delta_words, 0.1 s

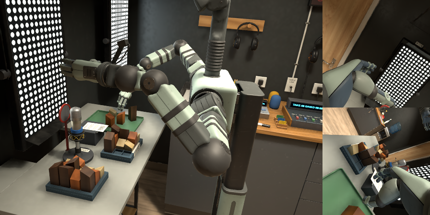R -172 560 1323, -29 96 -1, -21 -8 -97, 50, tips 12 8 105, 20 71 105, 5 71 105, -8 34 55. L -223 195 777, -36 9 93, 93 4 36, 81, tips 13 10 103, 18 -89 104, 3 -89 105, -11 -90 102. Base. Camera 710, 3 38 92, 100 -7 0

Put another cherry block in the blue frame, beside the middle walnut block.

R left 12 down 11 away 52 tipnear 3 tipright 8 open 1t500500500i500500500m500500500r500500500 L right 0 B500500500
